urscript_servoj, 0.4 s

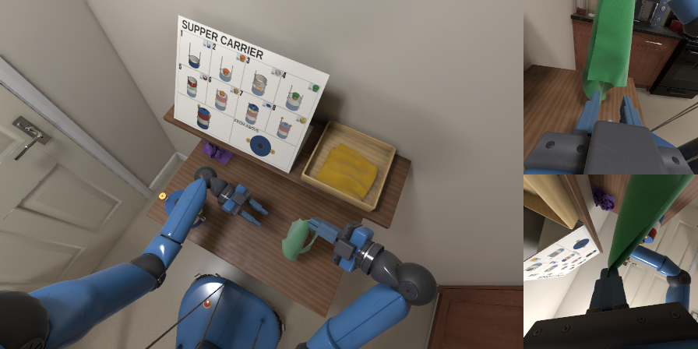R joints 15 14 124 74 -109 -86, 479 -113 427, 21 88 -42, -80 -9 -59, 2. L joints 5 10 80 72 -99 -92, 480 37 202, -8 -95 -30, -100 8 0, 35. Torso joints 791. Base. Camera 293 -51 1037, 36 17 -92, 47 -88 2
servoj([0.2619, 0.2399, 2.1572, 1.2893, -1.9009, -1.5010]) # right
rq_move(250) # right
servoj([0.0792, 0.1785, 1.4009, 1.2600, -1.7300, -1.6102]) # left
rq_move(161) # left
set_torso([0.791])
set_base([0.000, 0.000, 0.0000])

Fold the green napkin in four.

servoj([0.2593, 0.2255, 2.1324, 1.3663, -1.9159, -1.5493]) # right
rq_move(247) # right
servoj([0.0651, 0.2562, 1.2631, 1.2548, -1.7876, -1.6885]) # left
rq_move(159) # left
